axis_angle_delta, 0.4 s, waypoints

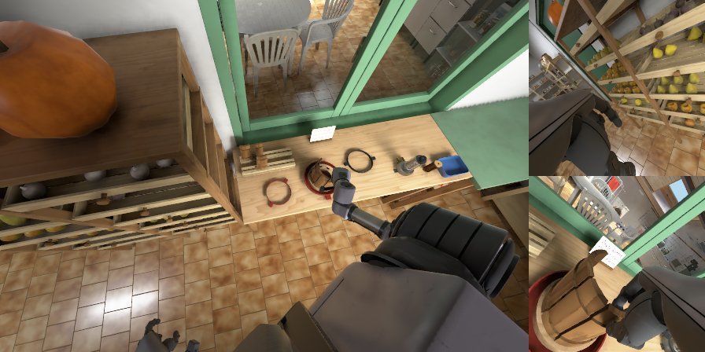R 210 -523 156, -7 -22 -97, 61 -78 13, 0, tips 14 35 124, 21 54 126, 5 45 63, -12 43 55, -28 40 51. L 230 349 318, 16 7 -98, -89 -42 -17, 34, tips 15 -12 124, 23 -80 125, 5 -43 74, -11 -40 66, -27 -38 60. Base. Head -41 68. Camera 203 -38 1011, 28 -25 -93, -66 -75 0

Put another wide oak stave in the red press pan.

right position: 0.0 0.0 0.6; gripper: 0.2; thumb: 0.0 -0.2 0.0; index: 0.0 0.1 0.0; middle: 0.0 0.0 0.0; ring: 0.0 0.0 0.0; little: 0.0 0.0 0.0
left position: 0.0 0.0 0.0; gripper: 3.4; thumb: 0.0 0.0 0.0; index: 0.0 0.0 0.0; middle: 0.0 0.0 -0.1; ring: 0.0 0.0 0.0; little: 0.0 0.0 0.0
base: 0.0 0.0 0.0
